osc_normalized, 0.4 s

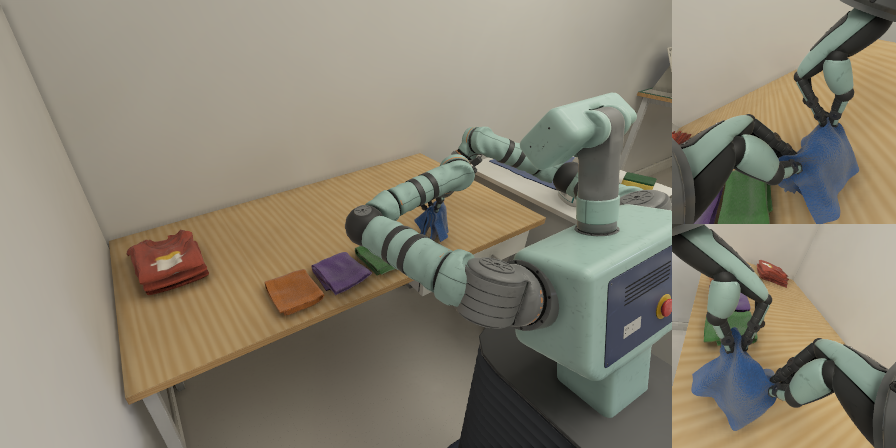R 590 -81 913, -23 17 -96, 70 71 -4, 0, tips 13 29 104, 18 40 105, 4 42 102. L 548 -17 914, 5 -28 -96, -95 -30 3, 5, tips 15 -27 105, 18 -42 106, 4 -46 103. Base. Camera -200 691 1523, 74 -38 -55, -48 -88 -4

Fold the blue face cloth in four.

[-0.222, 0.054, 0.093, -0.050, 0.087, -0.237, 1.00, 0.000, 0.000, 0.000, 0.000, 0.000, 0.000, 0.000, 0.000, 0.000, -0.162, 0.091, 0.092, -0.043, 0.088, -0.243, 0.99, 0.000, 0.000, 0.000, 0.000, 0.000, 0.000, 0.000, 0.000, 0.000, 0.000, 0.000, 0.000]
